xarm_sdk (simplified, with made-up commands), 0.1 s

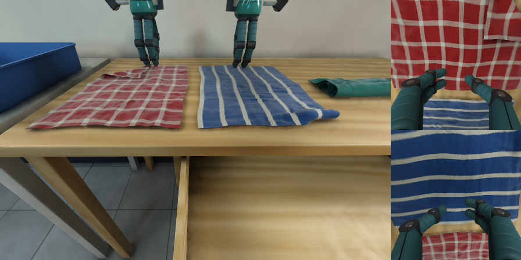R 637 -115 864, 0 0 -100, -100 4 0, 34, tips 0 -26 145, 12 25 147, -12 25 146. L 644 114 867, 0 -1 -100, 100 -4 0, 34, tips 0 26 146, 12 -25 147, -12 -25 147. Base. Head 0 38. Camera 189 0 972, 79 0 -61, 0 -100 0
right.set_servo_cartesian([637.3, -115.0, 864.3, 179.7, 0.3, -92.4])
right.set_gripper_position(228)
right.move_thumb(0.0, -26.1, 145.0)
right.move_index(11.5, 24.8, 146.6)
right.move_middle(-11.5, 24.7, 146.3)
left.set_servo_cartesian([644.2, 114.1, 866.9, -179.8, 0.9, 87.7])
left.set_gripper_position(229)
left.move_thumb(0.0, 25.9, 145.6)
left.move_index(11.5, -25.1, 146.6)
left.move_middle(-11.5, -25.1, 146.8)
base.move(0.0, 0.0, 0.0)
head.move(0.1, 37.9)

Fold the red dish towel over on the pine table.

right.set_servo_cartesian([637.3, -114.8, 864.3, 179.7, 0.2, -92.4])
right.set_gripper_position(230)
right.move_thumb(0.0, -26.3, 145.0)
right.move_index(11.5, 25.0, 146.6)
right.move_middle(-11.5, 24.9, 146.3)
left.set_servo_cartesian([644.1, 114.3, 866.9, -179.8, 0.9, 87.7])
left.move_thumb(0.0, 25.9, 145.7)
left.move_index(11.5, -25.0, 146.1)
left.move_middle(-11.5, -24.6, 146.7)
base.move(3.3, 30.1, 0.0)
